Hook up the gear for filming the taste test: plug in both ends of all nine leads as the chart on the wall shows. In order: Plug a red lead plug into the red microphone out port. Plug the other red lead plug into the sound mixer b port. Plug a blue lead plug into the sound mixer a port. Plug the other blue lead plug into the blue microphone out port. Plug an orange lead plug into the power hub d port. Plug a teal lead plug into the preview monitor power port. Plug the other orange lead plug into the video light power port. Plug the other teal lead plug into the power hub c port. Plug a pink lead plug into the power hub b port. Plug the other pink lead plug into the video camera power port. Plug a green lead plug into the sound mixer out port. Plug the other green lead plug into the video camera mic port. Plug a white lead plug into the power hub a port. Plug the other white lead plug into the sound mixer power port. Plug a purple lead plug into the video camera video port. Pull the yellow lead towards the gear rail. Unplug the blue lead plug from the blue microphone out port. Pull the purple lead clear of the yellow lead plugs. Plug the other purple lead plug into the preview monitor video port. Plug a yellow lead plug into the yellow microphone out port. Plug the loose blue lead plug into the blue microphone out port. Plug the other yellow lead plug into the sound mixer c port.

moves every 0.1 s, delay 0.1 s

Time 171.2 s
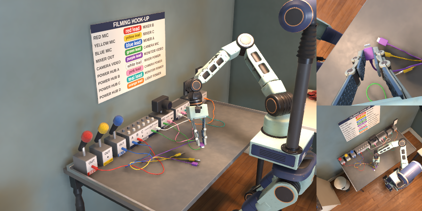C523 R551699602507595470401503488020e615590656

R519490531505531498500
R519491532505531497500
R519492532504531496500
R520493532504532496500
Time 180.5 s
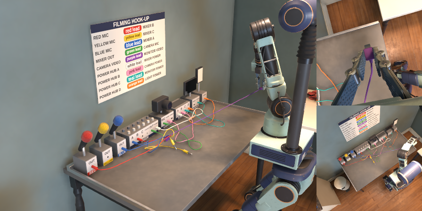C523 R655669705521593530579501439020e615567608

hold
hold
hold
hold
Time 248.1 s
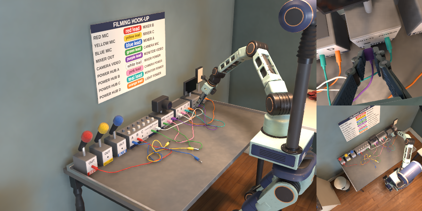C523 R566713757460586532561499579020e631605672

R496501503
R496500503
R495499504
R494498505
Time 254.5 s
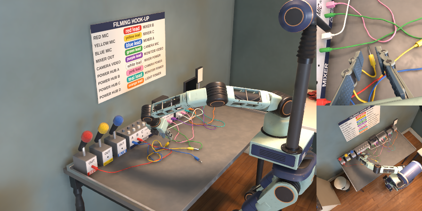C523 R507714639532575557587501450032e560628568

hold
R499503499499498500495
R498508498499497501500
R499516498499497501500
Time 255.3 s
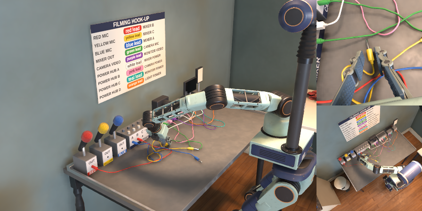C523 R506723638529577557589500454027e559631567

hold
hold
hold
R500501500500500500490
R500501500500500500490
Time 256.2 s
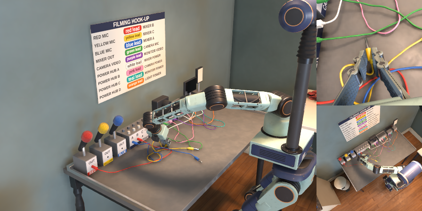C523 R506723638529577557589500454013e559632567

hold
hold
R499496500
R498488499500499500500
R494477494500496501500
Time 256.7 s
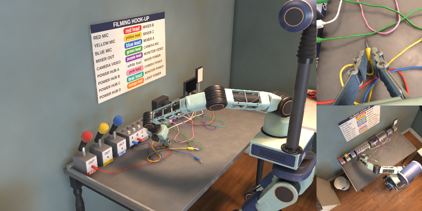C523 R506722638529577557589500454013e559630567

R487467487501491501500
R479465480501485502500
R472470473501480503500
R468478468501477503500
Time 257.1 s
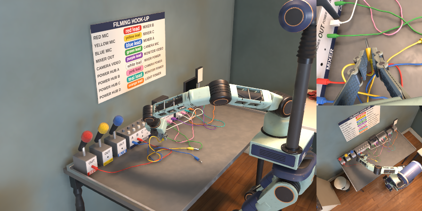C523 R499709632517577561595503470013e565621561

R465487466501476503500
R464493466501475504500
R464497467500475505500
R464498466499475505500
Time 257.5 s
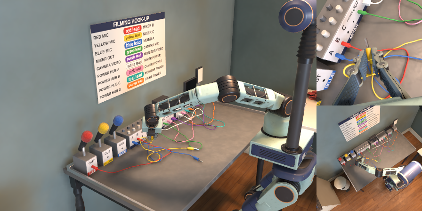C523 R484704617490577564599508506013e571617554

R464500466499475504500
R464502468499475504500
R463503467498475504500
R463505468498475504500
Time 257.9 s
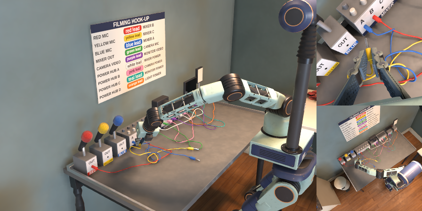C523 R468704603463576554590514542013e572614553

R464509468497475503500
R464514472497476503500
R464517478497478503500
R470518487497484502500
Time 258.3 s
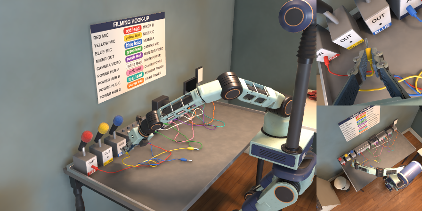C523 R452708590444575535569519570013e568616560

R479514497498491501500
R488509503
R495504503
hold
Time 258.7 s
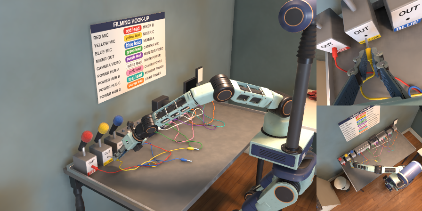C523 R444713588439575527560521577013e564620565

hold
hold
R500500501
hold
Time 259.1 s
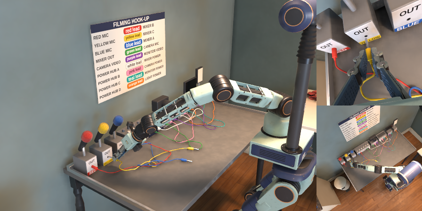C523 R444713588439575527560521577013e564620565

R500500501
hold
hold
hold
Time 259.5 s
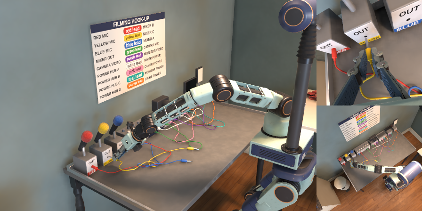C523 R444713588439575527560521577013e564620565

hold
hold
hold
hold
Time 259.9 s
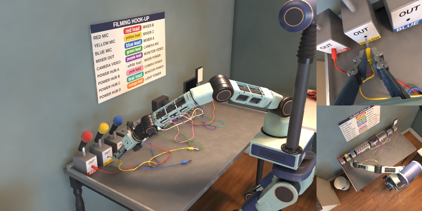C523 R444713588439575527560521577013e564620565

R499501501
R497503501
R496504502
R496503502
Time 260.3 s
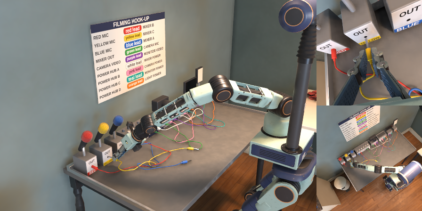C523 R443714589439575527560521577013e563622566

R496501502
R496500503
R496500503
R496500503
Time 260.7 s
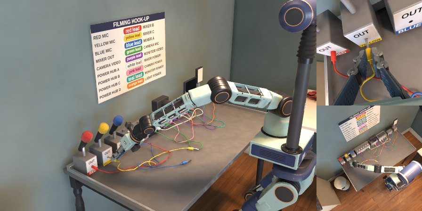C523 R441715590439575527560521577013e562623567

R496500503
R495500504
R495500504
R495500504
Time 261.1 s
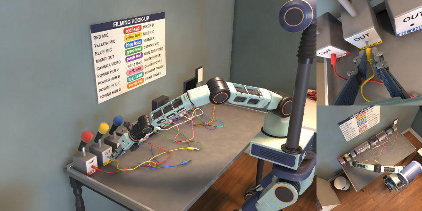C523 R440715591440575527560521577012e561624569

R494500505
R494500505
R494500505
R493500506
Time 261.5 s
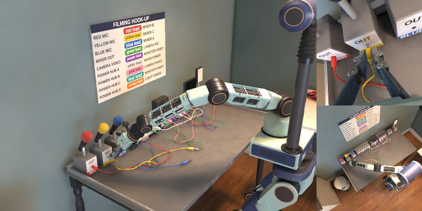C523 R438715592440575527560521577012e560626571

R492499506
R491499507
R489499508
R488499510
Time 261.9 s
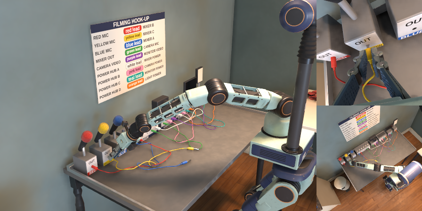C523 R437715593440576526560521577012e559627572

R490499508
R491499507
R490499508501500502500
hold
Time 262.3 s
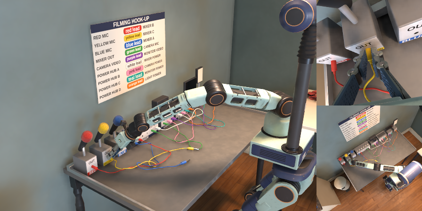C523 R436715594441576526560521577012e558628574

R492499506
R494499505
R496499503
R498499502
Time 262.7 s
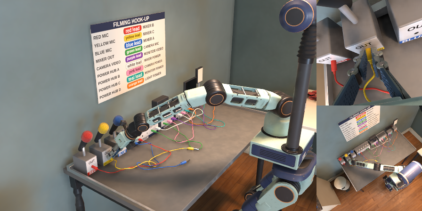C523 R436715594440576526560521577012e558628573

R499500501
R500500501
hold
hold
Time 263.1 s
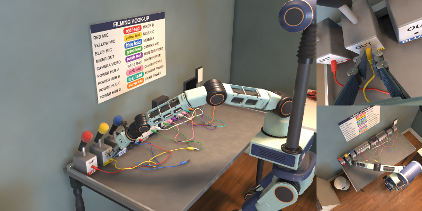C523 R436715594439575526560521577012e559627572

R500499501500500500519
hold
hold
hold
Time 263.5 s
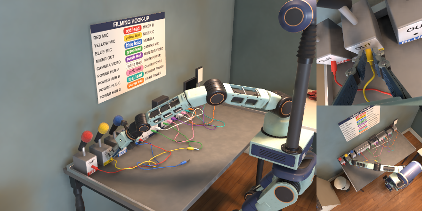C523 R436714594439575526560521577030e559627573

hold
hold
R501498499
R503492498500501500500
R511485495500504500500
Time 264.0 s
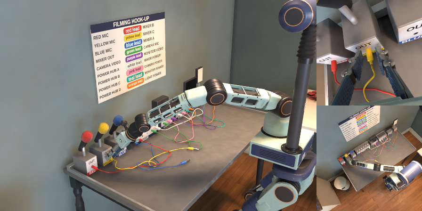C523 R436714594439575526560521577032e559626572

R525482492501509499500
R538483490502515498500
R545490491502521497500
R548496492501525496500
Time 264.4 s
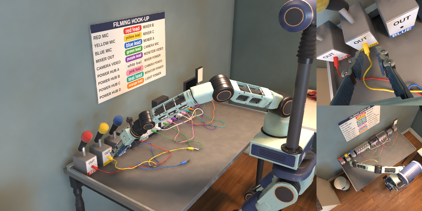C523 R449707590445576536572520567032e568618558

R547499494501527496500
R547499497500528496500
R546499499499529495500
R546499500499530495500
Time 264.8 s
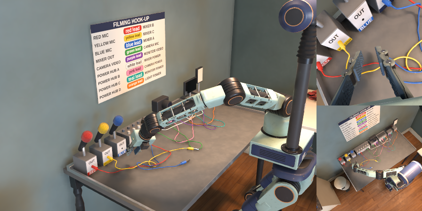C523 R469706588467578553593516534032e573619548

R544499501498530495500
R544499501497529496500
R544498503497529496500
R544499502496530496500
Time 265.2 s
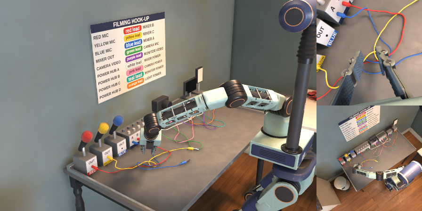C523 R488706588496582558599511492032e573619548

R544500502496530496500
R545502503496530497500
R545504504495530498500
R544506504495529498500
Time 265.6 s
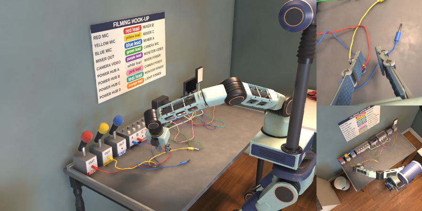C523 R507706589522585548586506450032e574616550

R540510504496527498500
R533513503497522499500
R521514502498514500500
R510512501498507500500
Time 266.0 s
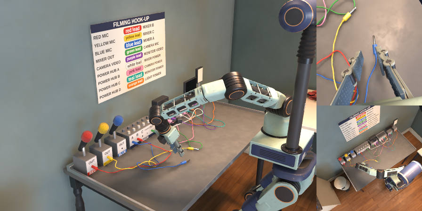C523 R522711590537587532564501423032e574612552

R503506500
hold
hold
R500500500
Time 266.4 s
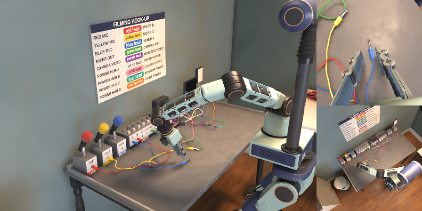C523 R524713590539587530561500421032e574613553

hold
R500500499
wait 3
R501504501500501500500
R501510501500502499500
R501518501500503499500
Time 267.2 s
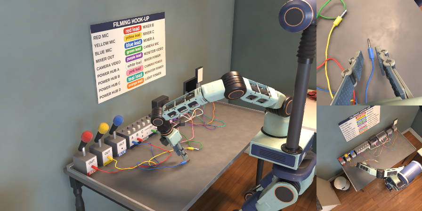C523 R524714590539587530560500420032e573614553

R502524501
R501520501500501500500
R500514500
hold
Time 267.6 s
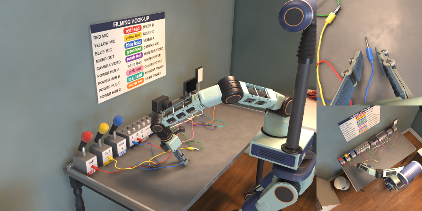C523 R524722591541587529558500418032e570619553

R501502500
hold
hold
R500501500500500500490
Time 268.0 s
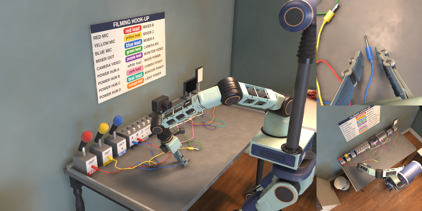C523 R524723591540587529558500418032e570619553

R499501500500500500490
R499501500500500500490
R499501500500500500475
hold
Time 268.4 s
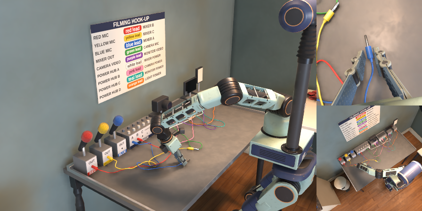C523 R524723590540587529558500418016e570619553

R500499500
R499492500500499500500
R497483501500497500500
R490472502500491500500
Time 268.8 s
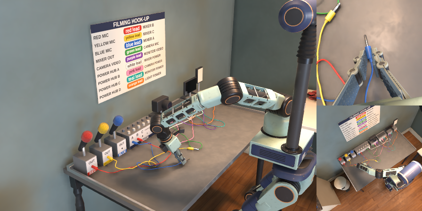C523 R523720591540587530560500420013e571617553

R482466503500484500500e508488498
R473468504500476500500
R466476506501470500500
R463485507501467500500
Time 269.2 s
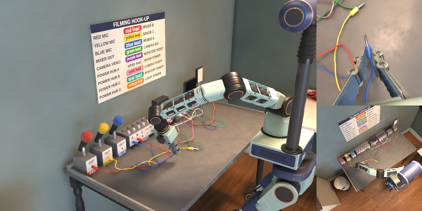C523 R513707593528587541583500444013e574613553

R462491507500467500500
R462495508500467500500
R462498509500466501500
R462499509500466501500
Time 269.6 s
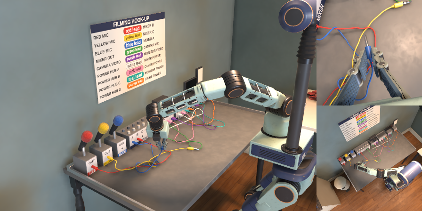C523 R496704596505587550600500490013e574611554

R462500509500466501500
R462502510500466501500
R462504510500466501500
R463507510499467501500
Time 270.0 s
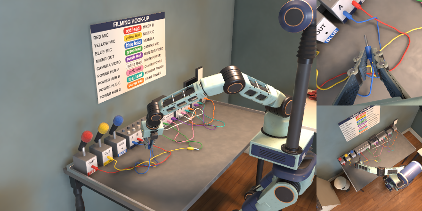C523 R480705601480586546592500540013e573608560

R462510510499467501500
R463515512499470501500
R466518513499476501500
R475516511499485500500
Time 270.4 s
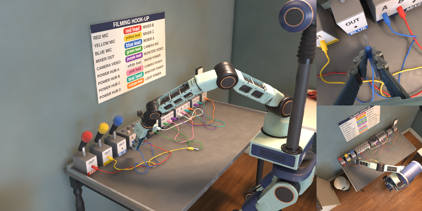C523 R464710606462586533566500575013e567609573

R484512509500493500500
R492506505500498501500
hold
hold
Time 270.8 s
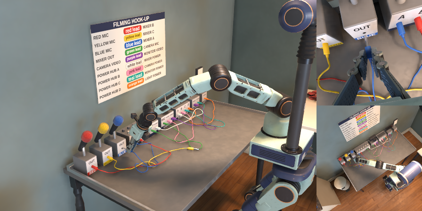C523 R459713608460586531561500579013e564612577

hold
hold
R499502501
R497503502
R496503503499499500500
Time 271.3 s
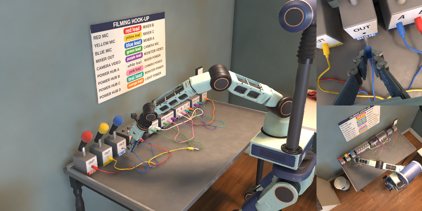C523 R459714608460586531561500579013e563613577

R496502503
R496500503
R496500503
R496500503
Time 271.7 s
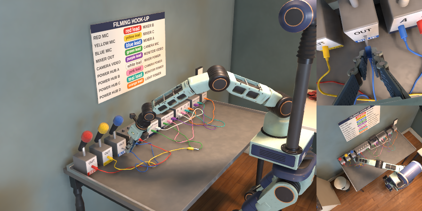C523 R457714610460587530561501579013e562614579

R495500503
R495500503
R496500503
R495500504
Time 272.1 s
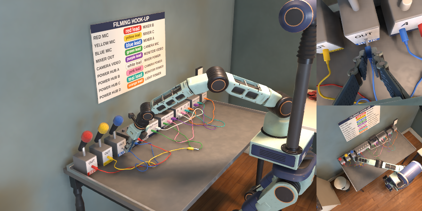C523 R456714611460587530561501579013e561615580

R494500505
R493500505
R494499504
R494499505
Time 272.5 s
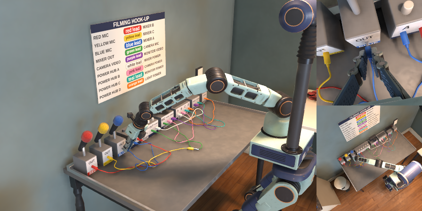C523 R454714612460587530561501579013e560617582

R492500506
R491500506
R490499507
R490499507
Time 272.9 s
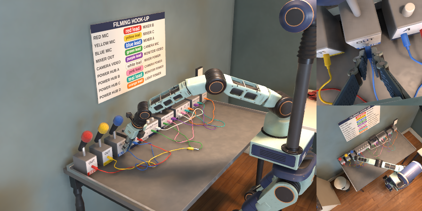C523 R453714613461587530561501579013e559618583

R491499507
R492499506
R491499507
R490499507
